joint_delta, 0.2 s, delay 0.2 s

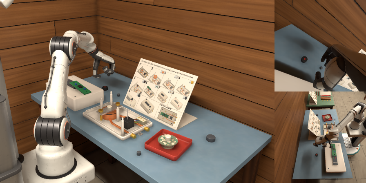R joints -42 34 71 -51 66 46, 660 429 124, -3 -1 -100, 99 -14 -2, 30, tips 23 31 156, 23 102 157, 9 62 105, -14 57 94, -30 55 85. Torso joints 441. Base. Camera -384 -929 787, 64 65 -41, 72 -70 2

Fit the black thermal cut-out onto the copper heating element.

R524591413629365334499t501501500i500500500m500500500r500500499l500500500
